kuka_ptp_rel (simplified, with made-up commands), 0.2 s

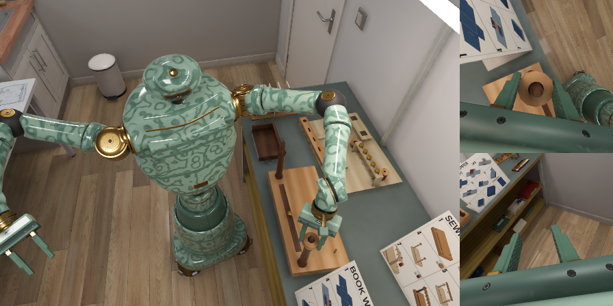R joints 64 126 -58 115 -43 49 -64, 363 -495 392, 77 36 -53, 42 -91 0, 46. L joints -59 138 59 87 -84 69 -35, 569 221 259, 22 -28 -94, -79 -61 -1, 47. Torso joints 377. Base. Camera 821 -115 1173, -58 21 -79, 40 92 -4

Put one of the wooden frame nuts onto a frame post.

R: PTP_REL {A1 0.11, A2 0.10, A3 -0.08, A4 0.05, A5 0.04, A6 0.05, A7 -0.08}
L: PTP_REL {A1 0.59, A2 -0.15, A3 -0.05, A4 0.42, A5 -0.10, A6 0.09, A7 0.29}
L: GRIP(38.1)
